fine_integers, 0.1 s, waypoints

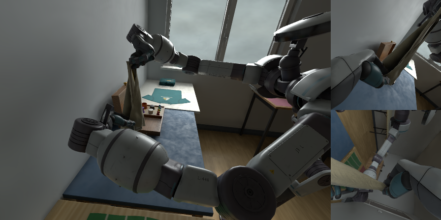R 800 89 1281, 31 87 -38, -94 34 1, 0, tips 18 47 154, 29 59 154, 5 60 154. L 806 141 1032, -63 -62 -46, -71 71 1, 0, tips 22 -48 154, 31 -64 155, 6 -60 154. Base. Camera 626 728 1401, 4 -90 -44, -99 -8 7
80000,8939,128056,-11756,16785,7969,0,1807,4696,15369,2934,5891,15367,526,6016,15415,80577,14068,103159,8006,-19170,4726,0,2169,-4841,15367,3053,-6392,15525,644,-6045,15402,0,0,0

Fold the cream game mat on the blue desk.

79555,8708,127841,-10762,18169,7111,0,2301,6643,14718,2916,4868,14996,601,5524,15187,79986,14593,103367,8538,-19521,4685,0,2336,-6768,14686,2910,-4958,14951,624,-5638,15185,61,-65,-7
